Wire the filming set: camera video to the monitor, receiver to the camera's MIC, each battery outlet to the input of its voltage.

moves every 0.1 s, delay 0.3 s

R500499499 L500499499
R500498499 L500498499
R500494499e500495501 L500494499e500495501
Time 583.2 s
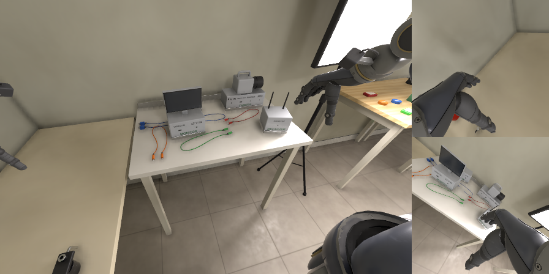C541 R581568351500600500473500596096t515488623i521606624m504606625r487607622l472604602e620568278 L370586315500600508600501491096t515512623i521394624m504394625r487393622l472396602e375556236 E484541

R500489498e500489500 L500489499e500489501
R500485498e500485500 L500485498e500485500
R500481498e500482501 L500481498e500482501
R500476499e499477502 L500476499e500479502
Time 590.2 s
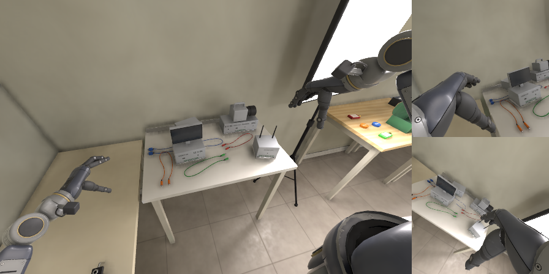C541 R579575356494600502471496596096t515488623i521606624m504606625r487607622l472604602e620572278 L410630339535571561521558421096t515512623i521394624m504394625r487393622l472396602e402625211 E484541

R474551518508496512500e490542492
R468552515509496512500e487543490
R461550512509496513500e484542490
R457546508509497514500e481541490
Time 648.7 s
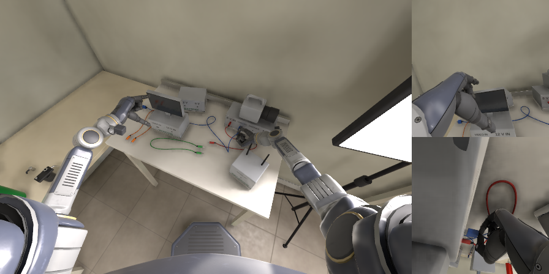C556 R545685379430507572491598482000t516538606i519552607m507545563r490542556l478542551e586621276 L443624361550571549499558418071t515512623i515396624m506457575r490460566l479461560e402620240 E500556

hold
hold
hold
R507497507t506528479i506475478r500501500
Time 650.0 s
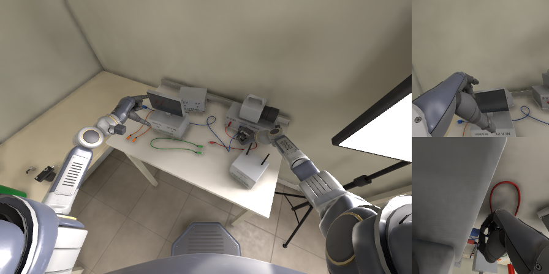C556 R547685382431507573492598483000t515542604i519555606m507545563r490543556l478542551e585620280 L443624362550571550499558418071t515512623i515396624m506457575r490460566l479461560e402620242 E500556

R507497507
R504498503501501500500
R501499499500500500500e505499497
R498499496e505499496
R498499495
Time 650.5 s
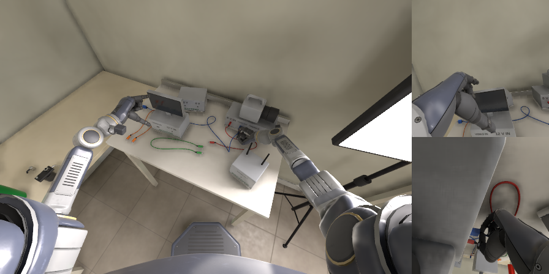C556 R547685382432507573492598483000t514543604i519556606m507545563r490543556l478542551e585621279 L443624362550571550499558418071t515512623i515396624m506457575r490460566l479461560e402620242 E500556

R499499496500499500500
hold
hold
R500498498
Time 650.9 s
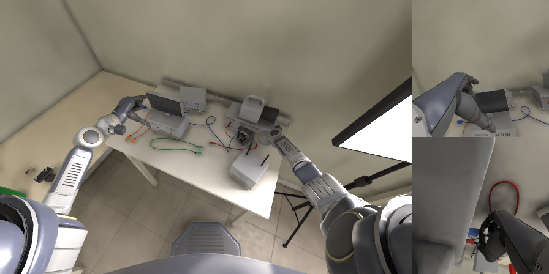C556 R546685380432507573492598483000t515543604i519556606m507545563r490543556l478542551e586621276 L443624361550571549499557418071t515512623i515396624m506457575r490460566l479461560e401620240 E500556

hold
hold
R499499498
Ri507470477
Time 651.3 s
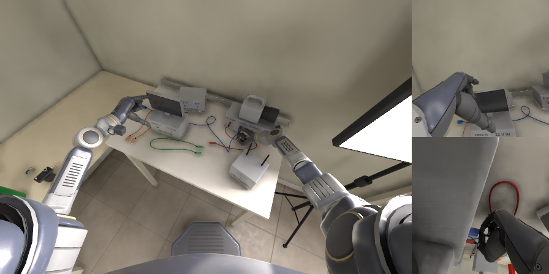C556 R546685380432507573492598483000t515543604i519556606m507545563r490543556l478542551e586621276 L443624361550571549499557418071t515512623i515396624m506457575r490460566l479461560e402620239 E500556

R498499497t507520484i506474481m500500502r500499501l500500501
R497499496t504504495i502490494m500499506r500499502l500499503
R497499495t503489501i499507500m500497508r500498505l500499505
R498499496t502486502i498512501m499499509r500498508l501498507
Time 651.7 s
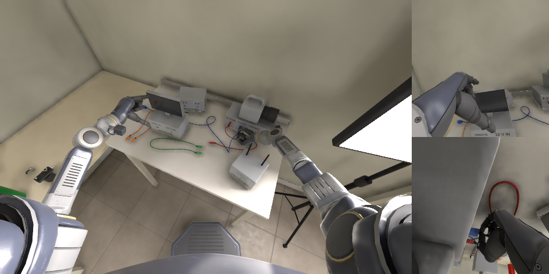C556 R546685380432507573492598483000t515543604i519556606m507545563r490543556l478542551e586620276 L443624361550571549499557418071t515512623i515396624m506457575r490460566l479461560e402620240 E500556

Rt501486503i497513502
Rt500493501i498506501m500501503r500500504l501499503
Rt500499500
Ri500499500
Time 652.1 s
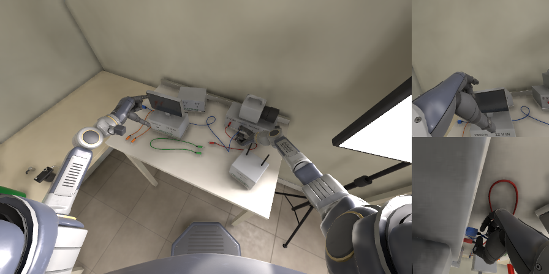C556 R545685379432507573492598483008t518530606i518563607m506543573r490540563l478540558e586621276 L443624361550571549499558418071t515512623i515396624m506457575r490460566l479461560e402620240 E500556

Rt499501500
hold
R500499498t500501500
hold
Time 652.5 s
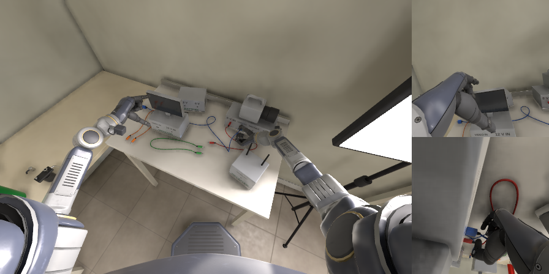C556 R545685379432507573492598483013t518527606i517567608m506543574r490540565l479539559e586621276 L443624361550571549499557418071t515512623i515396624m506457575r490460566l479461560e402620240 E500556

hold
R501499498
R504499495
R508498491
R509498489
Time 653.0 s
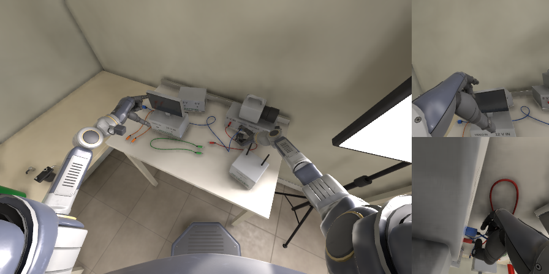C556 R545685379432507573492598483012t517528607i517566608m506543574r490540565l479539559e586621276 L443624361550571549499558418071t515512623i515396624m506457575r490460566l479461560e402620240 E500556

R510498490
R507499493
hold
hold
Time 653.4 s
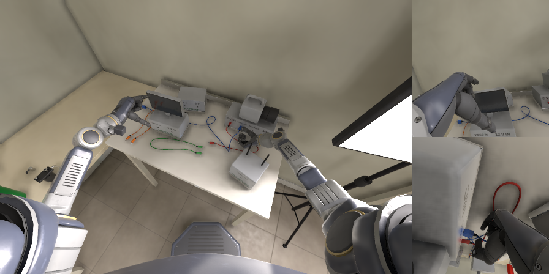C556 R549685376432507573492598483012t517528607i517566608m506543574r490540565l479539559e588622272 L443624361550571549499558418071t515512623i515396624m506457575r490460566l479461560e402620240 E500556

hold
hold
hold
R501498499
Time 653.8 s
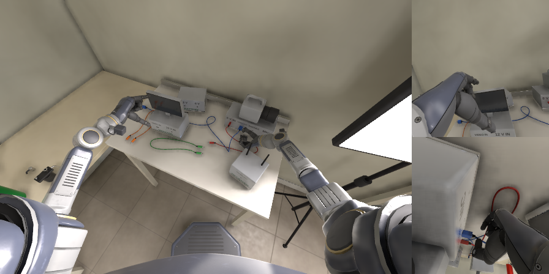C556 R550685375432507573492598483012t517528607i517566608m506543574r490540565l479539559e589622270 L443624361550571549499557418071t515512623i515396624m506457575r490460566l479461560e402620240 E500556

hold
R501499499
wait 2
R500490499500498497500 L505506497498500500500t500498501i500502501
R500480498500495495500 L511513495496501501500t500490501i500511501
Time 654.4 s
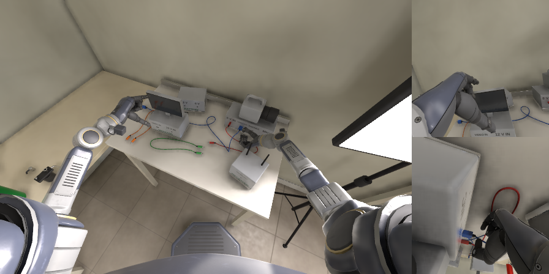C556 R550684375432507573492598483012t517528607i517566608m506543574r490540565l479539559e589622270 L443624361550571549499558418071t515512623i515396624m506457575r490460566l479461560e402620240 E500556

R501472497500492492500 L519522493493502501500t500488501i500512501
R501469497500490489500e522482506 L526531492491502501500t500487501i500511496
R500470497500488487500e521478510 L530536492490502501500i500510488
R499473496500487487500e517478512 L531537491489502501500i501512483
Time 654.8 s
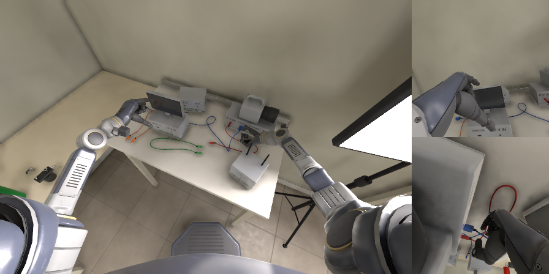C556 R550679375429511569498598482012t517528606i517566608m506543574r490540565l479539559e592621270 L446629360550573546498554416062t515507624i515405626m506457575r490460566l479461560e402621240 E500556

R499474496500488487500 L530536491489503501500t500499497i501510487
R499474497501488487500 L529536491489503501500t500495493i501510494
R499473497501488487500 L530537491489502502500t500490485i501510499
R499474496500488487500 L530537491489502502500t500490484i500505500
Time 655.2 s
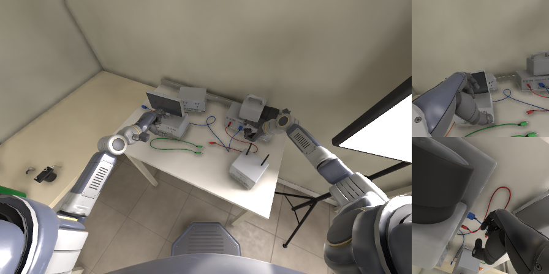C556 R550667373421526555521597484012t517528607i517566608m506543574r490540565l479539559e600612273 L460645356551580531495539408042t515496625i516421611m506457575r490460566l479461560e408625242 E500556

R499474497500487487500 L530536491489503501500t501491489i501505500
R498474497500487487500e506472519 L530536491489503501500t501491495i500504500
R497474497500488487500 L530537491489502501500t501490499
R498474497500488487500 L529537492490502501500t500496499i500504498e510501519
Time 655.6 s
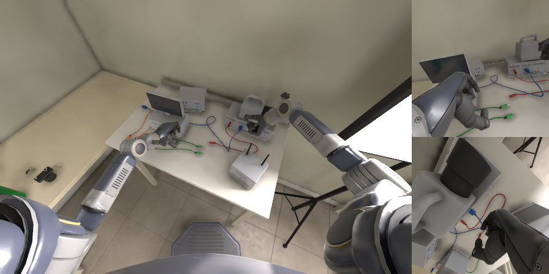C556 R549656371419543541543590491012t517528607i517566608m506543574r490540565l479539559e605603279 L473662352550585515490523403026t516484609i517431608m506457575r490460566l479461560e415629245 E500556

R498476496500488487500 L525536492491502501500t501489496i503514493m500500497r500499498l500499498e507499520
R497480496500488487500 L520534493492502501500t501498500i500501500m500499500r500499500l500499500e507499519
R497485496500488487500 L513526496496501501500t501498501i499496502m500500501r500500501e505500514
R497488497500488487500 L505517498499500501500l500500501
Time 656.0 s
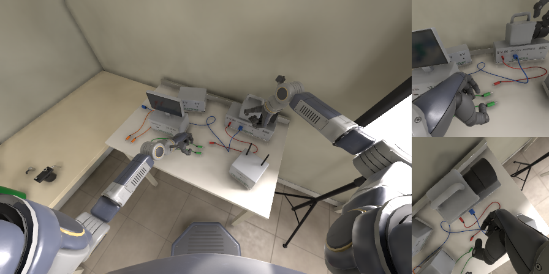C556 R549645370423559525561579500012t517528607i517566608m506543574r490540565l479539559e607591286 L486679348549587499486506401013t517475606i518436607m506457574r490460566l479461560e420631252 E500556

R497491496500487487500 L500508499
R497492496500487487500
R497492496500488487500
R496492496500488487500
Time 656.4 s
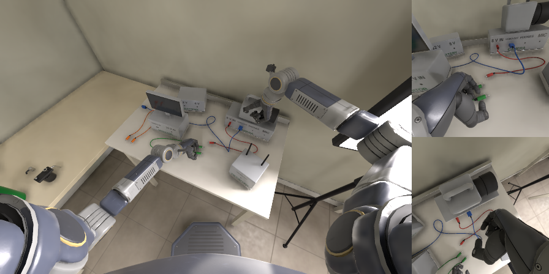C556 R548640368433574512575565513012t517528607i517566608m506543574r490540565l479539559e606581292 L491690346547588493485500401010t518471606i518436607m506457574r490460566l479460560e423631257 E500556

R497493496501488487500
R497493496503488489500e494484508
R497493495506488492500e501488501
R498493494510489494500
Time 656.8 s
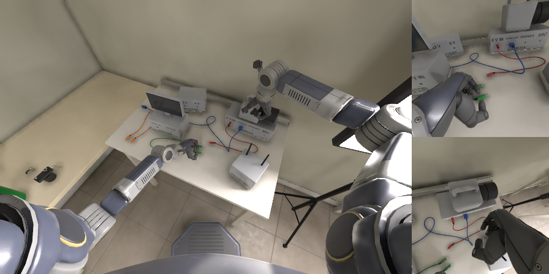C556 R548637366449586500582549529012t517528607i517566608m506543574r490540565l479539559e603575297 L491690346547588493485500401010t518471606i518435607m506457574r490460566l479461560e423631258 E500556

R500494494512489496500 L500499498
R499493494512488497500
R499493494513488497500
R498494494513488498500
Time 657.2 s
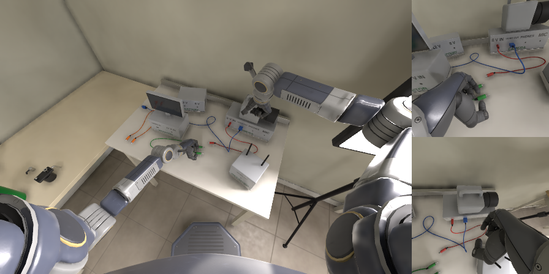C556 R547635365459591502580535548012t517528607i517566608m506543574r490540565l479539559e603570298 L491690346547588493485500401010t518471606i518435607m506457574r490460566l479461560e423631257 E500556

R498495494513488498500e512499487
R499494494513488497500e512496487
R499493494513488497500
R499494494513488498500
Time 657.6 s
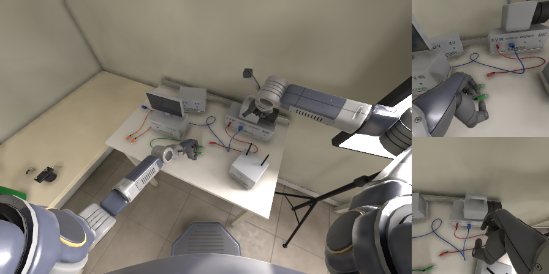C556 R547632363462592513571520568012t517528607i517566608m506543574r490540565l479539559e609570292 L491690346547588493485500401010t518471606i518435607m506457574r490460566l479461560e423631257 E500556

R499494493513488498500
R499494493513488497500
R498494494513488497500
R498495494513488498500
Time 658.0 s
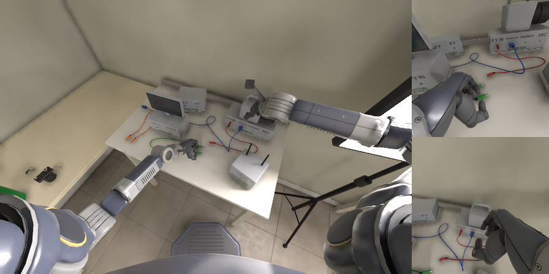C556 R547629361462589524557502582012t517528607i517566608m506543574r490540565l479539559e615570285 L491690346547588493485500401010t518471606i518435607m506457574r490460566l479461560e423631257 E500556

R499495494513488498500e509508480
R499494494513488497500e509509479
R499494494513488497500e508511478
R499495495513488498500e506515477
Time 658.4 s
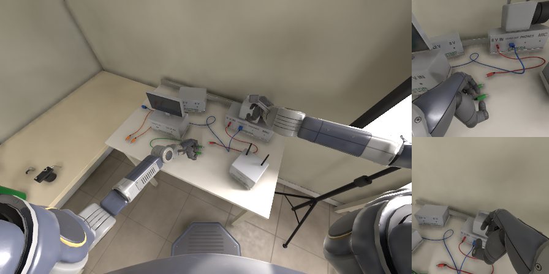C556 R546627359460585534540482590012t517528607i517566608m506543574r490540565l479539559e620573276 L491690346547588493485500401010t518471606i518435607m506457574r490460566l479461560e423631258 E500556

R499495495513488498500e505519474
R499494494513488497500e503521473
R499494494513488497500
R500495495512488498500
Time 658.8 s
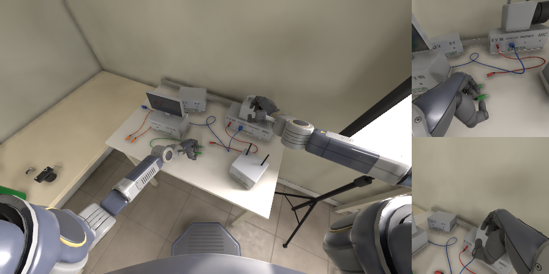C556 R545624358457579543522463590012t517528607i517566608m506543574r490540565l479539559e623578267 L491690346547588493485500401010t518471606i518435607m506457574r490460566l479461560e423631258 E500556

R500496496509491498500
R499497497506494499500
R499498498
R500499499501499500500
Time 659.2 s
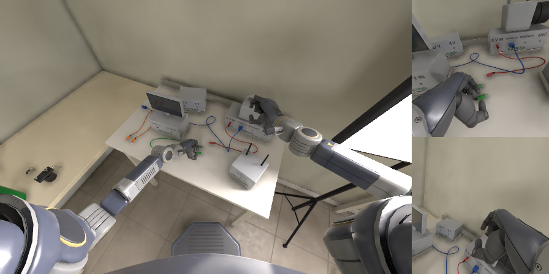C556 R545622356452573549504446584012t517528607i517566608m506543574r490540565l479539559e624588255 L491690346547588493485500401010t518471606i518435607m506457574r490460566l479461560e423631258 E500556

R499499499
hold
hold
hold
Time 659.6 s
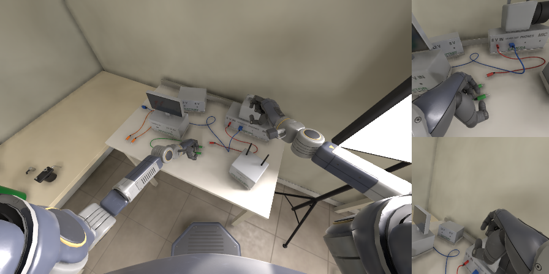C556 R545622356450571550500443582012t517528607i517566608m506543574r490540565l479539559e623591251 L491690346547588493485500401010t518471606i518435607m506457574r490460566l479461560e423631258 E500556

L500499499
R498499499
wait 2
L500500499
hold
L500504502
L500511506499500499500
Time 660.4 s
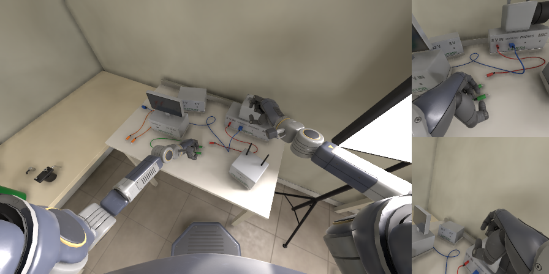C556 R545622356450571550500443582012t517528607i517566608m506543574r490540565l479539559e623591251 L491690346547588493485500401010t518471606i518435607m506457574r490460566l479461560e423631258 E500556

L500516508
L500518508
L500516504
L499511499
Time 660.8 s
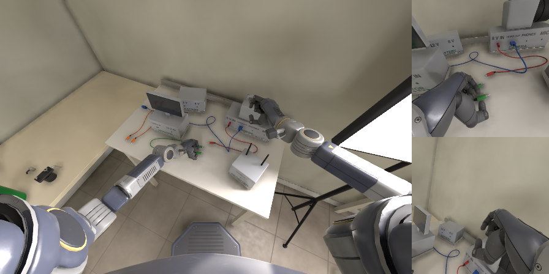C556 R545622356450571550500443582012t517528607i517566608m506543574r490540565l479539559e623591252 L491694349548587492485499401010t518471606i518435607m506457574r490460566l479461560e423630261 E500556

L498507495
L499504493
L499503494
hold
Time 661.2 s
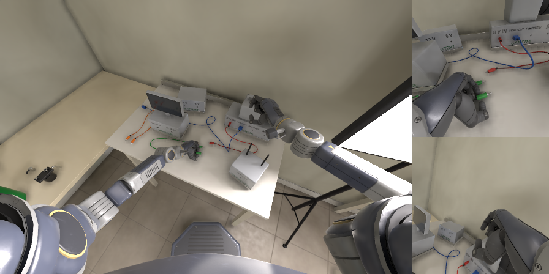C556 R545622356450571550500443582012t517528607i517566608m506543574r490540565l479539559e623591251 L491700350548587492485499401010t518471606i518435607m506457574r490460566l479461560e423629265 E500556

R499500499 L500504497l500501500
Lt499501501i500500501
hold
Lr500500499
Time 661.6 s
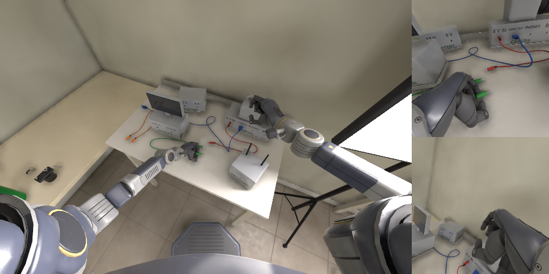C556 R545622356450571550500443582012t517528607i517566608m506543574r490540565l479539559e623591252 L491700349548587493485500401009t518470606i518435607m506457574r490460566l479461560e423629264 E500556

Lt498501501l501500499
hold
Li499499501
L500503497
